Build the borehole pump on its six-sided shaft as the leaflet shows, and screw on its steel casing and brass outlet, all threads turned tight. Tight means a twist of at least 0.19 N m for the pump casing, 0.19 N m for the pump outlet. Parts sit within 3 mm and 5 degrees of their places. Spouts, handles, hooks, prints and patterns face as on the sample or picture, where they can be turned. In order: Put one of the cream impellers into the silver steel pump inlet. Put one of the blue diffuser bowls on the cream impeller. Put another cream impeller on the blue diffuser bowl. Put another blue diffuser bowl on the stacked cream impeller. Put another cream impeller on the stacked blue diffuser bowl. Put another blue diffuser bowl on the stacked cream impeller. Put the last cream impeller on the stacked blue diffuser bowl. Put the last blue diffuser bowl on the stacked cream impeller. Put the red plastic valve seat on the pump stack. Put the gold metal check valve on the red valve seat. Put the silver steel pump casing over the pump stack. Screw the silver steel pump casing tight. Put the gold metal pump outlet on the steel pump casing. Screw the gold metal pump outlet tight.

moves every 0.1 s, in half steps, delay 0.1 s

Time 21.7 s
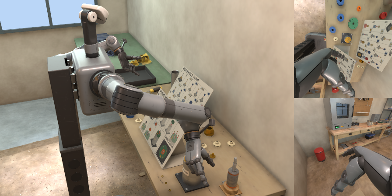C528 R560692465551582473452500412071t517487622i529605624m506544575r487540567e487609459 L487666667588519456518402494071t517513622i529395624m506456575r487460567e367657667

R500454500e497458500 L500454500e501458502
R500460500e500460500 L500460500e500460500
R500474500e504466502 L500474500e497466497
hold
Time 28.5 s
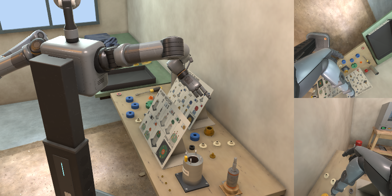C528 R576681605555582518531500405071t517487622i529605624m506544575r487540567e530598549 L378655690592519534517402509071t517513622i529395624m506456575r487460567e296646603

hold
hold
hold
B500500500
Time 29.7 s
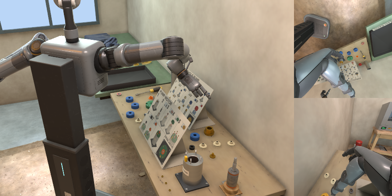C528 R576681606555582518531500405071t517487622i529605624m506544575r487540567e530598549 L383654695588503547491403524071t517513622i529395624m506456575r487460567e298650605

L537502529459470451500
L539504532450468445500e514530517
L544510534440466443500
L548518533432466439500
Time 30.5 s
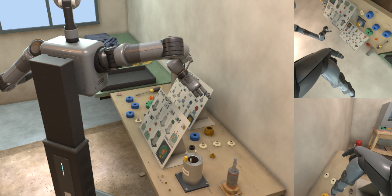C528 R576681606555582518531500405071t517487622i529605624m506544575r487540567e530598549 L403661710553508584416497553071t517513622i529395624m506456575r487460567e306665614

L583562507394478437500
L593568496390482438500
L601572487388482442500
L609572478387482448500
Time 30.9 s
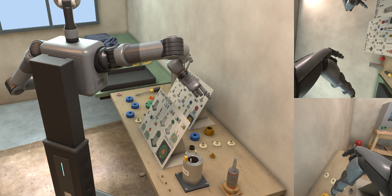C528 R576681606555582518531500405071t517487622i529605624m506544575r487540567e530598549 L422677711554548568427567511071t517513622i529395624m506456575r487460567e314674621

L614570468387480453500
L616564462392476460500e554530554
L612558457399474469500e558526558
L603550452408474477500e561520559
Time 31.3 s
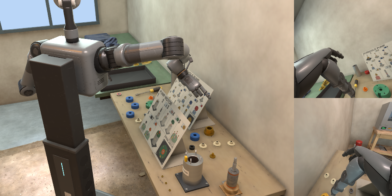C528 R576681606555582518531500405071t517487622i529605624m506544575r487540567e530598549 L451694701569569523460562433071t517513622i529395624m506456575r487460567e329683635

L592548445419474486500e562512560
L580546442431472495500e561506559
L565544441442472501500e560502557
L550544438448472506500e557498554
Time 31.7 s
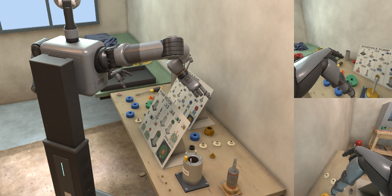C528 R576681606555582518531500405071t517487622i529605624m506544575r487540567e530598549 L468703689572570501478523405071t517513622i529395624m506456575r487460567e339685644

L536542440456472510500e556494550
L524540444467474514500e554492546
L512536449474474516500e551488541
L501532457481474515500e548486536
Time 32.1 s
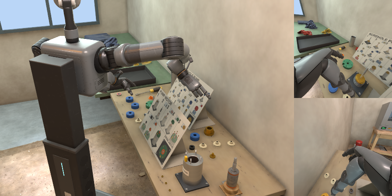C528 R576681606555582518531500405071t517487622i529605624m506544575r487540567e530598549 L475713675567574494499493400071t517513622i529395624m506456575r487460567e352684655

L494528464487476516500e542486533
L490526472493478516500e538488528
L488520479497482513500e535488523
L486514483500484510500e527488520
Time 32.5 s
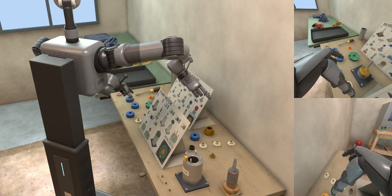C528 R576681606555582518531500405071t517487622i529605624m506544575r487540567e530598549 L473720668558581500520486403071t517513622i529395624m506456575r487460567e363681663

L487510487502486509500e523490515
L489506493501490507500e518492509
L492504496501494504500e511494507
L496502498
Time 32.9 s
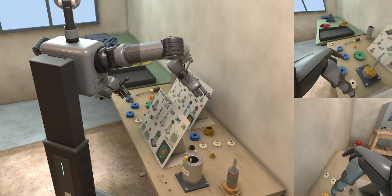C528 R576681606555582518531500405071t517487622i529605624m506544575r487540567e530598549 L471721666554584506528488405071t517513622i529395624m506456575r487460567e366679665

hold
hold
R503512500500504500500t500504501i499491501 L503516500t500496501i499509501
R510526502501512502500t500510502i499485502 L506534501t500490502i499515502
R516546507503520503500t500510501i499485501 L511558501500498503500t500490501i499515501e512508490
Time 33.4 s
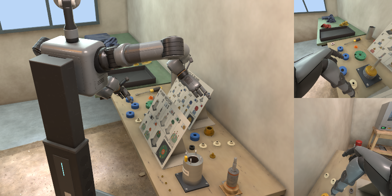C528 R576683606555582517529501404065t517490623i528599625m506544575r487540567e532599552 L471724666554584506528489405065t517510623i528401625m506456575r487460567e367680664

R522564508504526505500t500512500i499487500 L515578503t500488500i499513500e520508486
R526576507502528506500t500512500i499489500 L515586503500500500500t500488500i499511500e520510483
R528580508504532507500t500512500i499488500 L514584501t500487500i499512500e516518469
R524578507505532506500t500513500i500495500 L510560500t500486500i500505500e508522462
